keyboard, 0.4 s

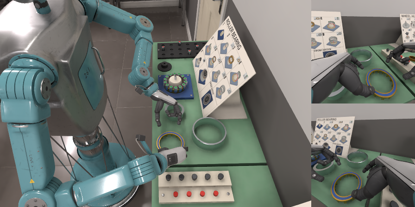R 34 718 412, -5 77 64, 100 0 7, 42, tips 15 7 124, 15 86 125, 7 44 74. L 27 718 535, 5 76 -64, -100 0 -8, 42, tips 15 -8 124, 15 -86 125, 6 -44 74. Base. Camera 1637, -3 75 67, 100 4 0

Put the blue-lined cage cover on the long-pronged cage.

R> a1 f35 s3 x1 L> a1 f35 s3 x1
